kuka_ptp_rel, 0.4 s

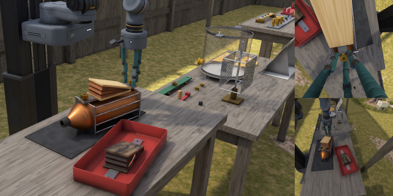R joints 11 0 27 137 -5 19 -117, 468 -76 144, 0 0 -100, -98 -20 0, 36. Torso joints 839. Base. Camera 994 -1246 638, -33 85 -40, 92 39 6

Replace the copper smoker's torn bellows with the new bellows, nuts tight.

PTP_REL {A1 -0.04, A2 0.03, A3 -0.01, A4 0.01, A5 -0.01, A6 0.00, A7 0.09}
GRIP(19.5)
